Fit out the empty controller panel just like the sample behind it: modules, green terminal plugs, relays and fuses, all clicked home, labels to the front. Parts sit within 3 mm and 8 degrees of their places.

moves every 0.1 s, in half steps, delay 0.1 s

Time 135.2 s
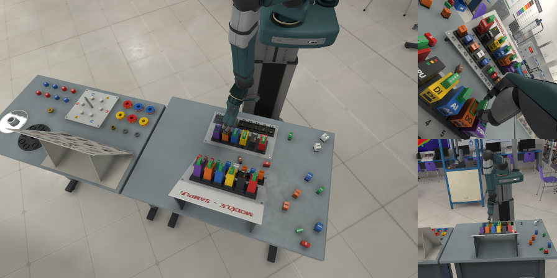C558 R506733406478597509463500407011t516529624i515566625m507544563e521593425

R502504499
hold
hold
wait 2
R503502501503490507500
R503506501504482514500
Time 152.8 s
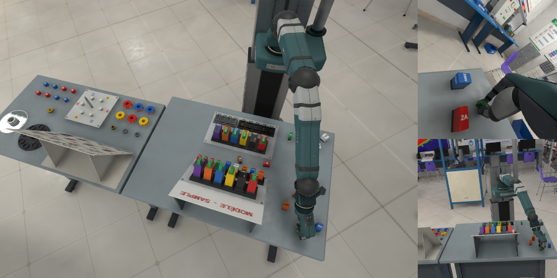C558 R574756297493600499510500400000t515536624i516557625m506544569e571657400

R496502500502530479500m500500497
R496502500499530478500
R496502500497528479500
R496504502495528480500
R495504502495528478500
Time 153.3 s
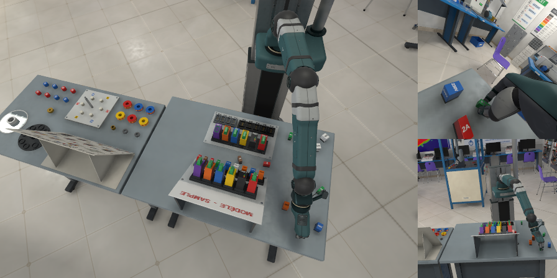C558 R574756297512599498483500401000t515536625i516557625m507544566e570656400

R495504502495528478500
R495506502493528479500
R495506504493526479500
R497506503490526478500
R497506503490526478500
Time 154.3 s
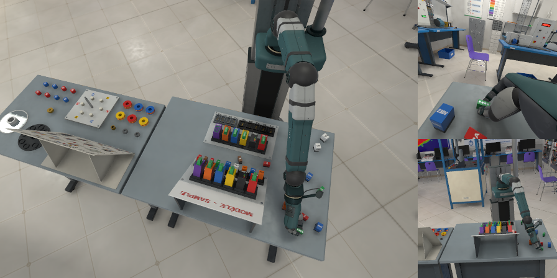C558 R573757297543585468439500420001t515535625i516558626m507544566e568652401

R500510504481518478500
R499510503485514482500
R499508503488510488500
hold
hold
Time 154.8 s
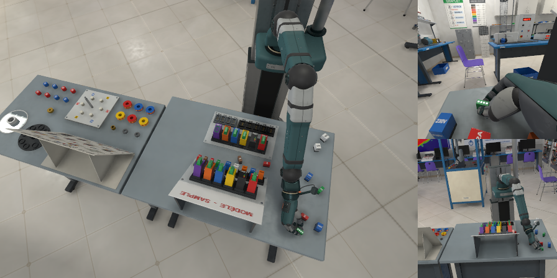C558 R573757297549571451429500429001t516535625i516558626m507544566e568653401

R500506500500500500500
hold
Rt500504499i501496499
R500502500t500501500i500498500
R500500500t500499500i500501500
R500498500t500497500i500503500
R500496500t500495500i499505500
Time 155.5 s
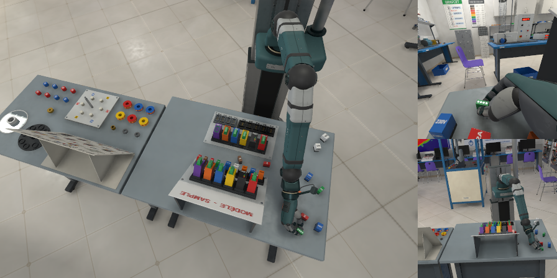C558 R573757297550571450429500429002t516534625i516559626m507544566e568653401

R497486503t499484499i499516499m500499503
R496478506501496506500t499486499i499514499m500500505
R495474504500488520500t499491499m500500505
R499476503501478532500t500497500i500503500m500500505
R503478501503468545500
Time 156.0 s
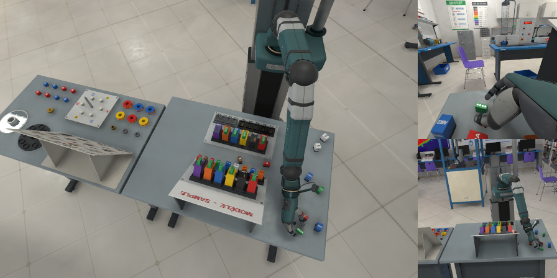C558 R572753298547574452432496427024t515520624i515574625m507544571e567649401

R507482501505460555500
R509486500505456559500
R513488499504452562500
R514492498502452563500
R514494498502450563500
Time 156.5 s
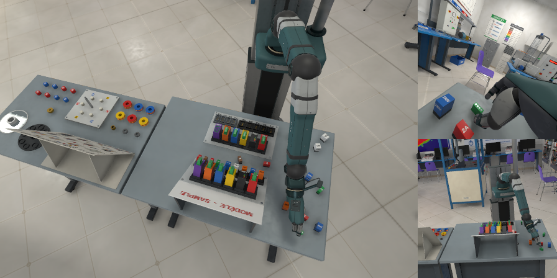C558 R573750299519592467471474408025t515519624i515575625m507543574e569644402

R515498500502450563500
R515500500502450563500
R515502500502450563500
R513504501501452561500
R510504502501456555500
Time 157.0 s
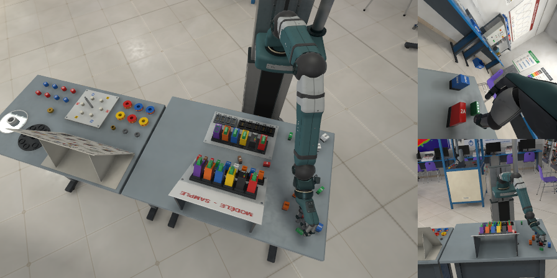C558 R575749299479592468530475408025t515519624i515575625m507543574e572643402

R507506501501460550500
R507506501499466542500
R504508500500474533500
R502506499499482522500
R500506500499488513500
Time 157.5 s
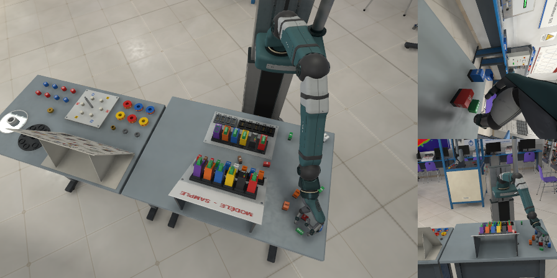C558 R576750299455578456566496425025t515519624i515575625m507543574e575644402

R500506500499494507500
R499506498
hold
hold
R498500501
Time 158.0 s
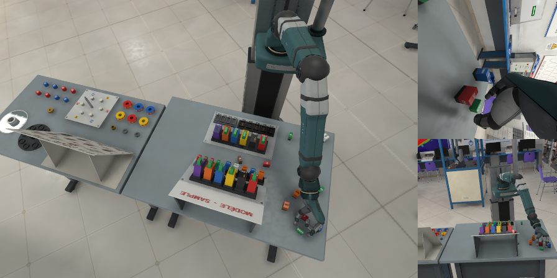C558 R576752298452574453570500429025t515519624i515575625m507543574e575646402

hold
hold
R500500500
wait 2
R501506497t500506500i500495500
R502514495498498501500
R501516493t500506500i500495500
R498514495500500500500t500505500i500495500
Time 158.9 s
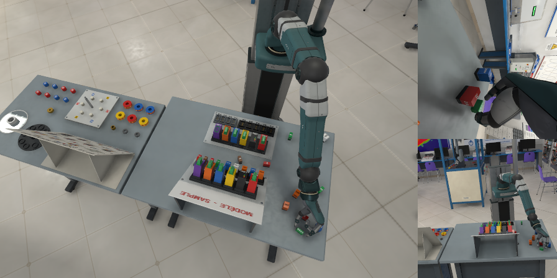C558 R576753297452574452570500429018t515524624i515571625m507543574e575647402

R497510497t500504500i500495500
R497506499t500504500i500495500
Rt500501500i500498500
R500502500t501505499i501495499m500500498
R500504500m500500497
R500506500502500499500t501507498i501493498m500500497
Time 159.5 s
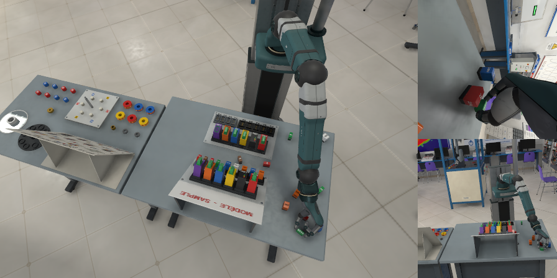C558 R575755297452574453570500429012t515527625i515567626m507543572e575650401

R499504498509508491500m500500497
R498502496516516482500t501506499m500500497
R498502496521522477500m500500497
R498502496520524476500
R497502497518524477500
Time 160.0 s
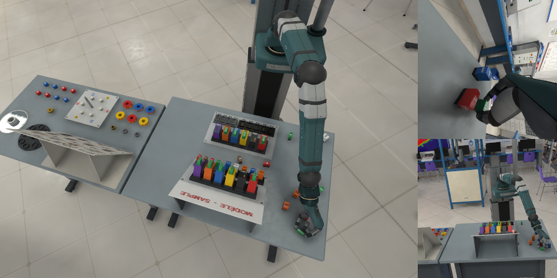C558 R575755297459586469560500420012t514527624i515566625m507543568e574651401

R497502497516526477500t503507499m500501499
R497502497513526476500
R498502496513528476500
R498502496512528477500
R497504497510528478500
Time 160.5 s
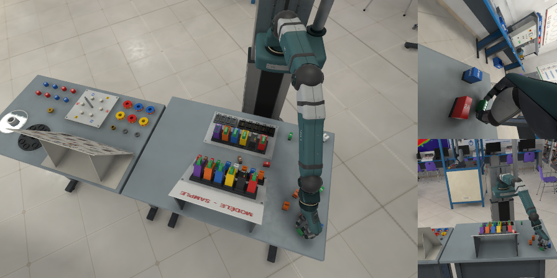C558 R575755296471595487541500409013t515527625i515566625m507544567e573654401

R497504497507524481500
R497502499505518487500
R498504501503510492500
hold
hold
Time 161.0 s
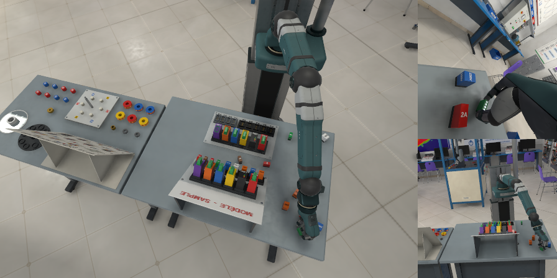C558 R575755296482598495526500403013t515527625i515566625m507544567e572656400

R500496500t501509498i501493499
R500486500t502516496i502486497
R500476500t502523492i503478493m500500499
R500470500t502523492i503477492m500500498
R500480500i504477492m500500497
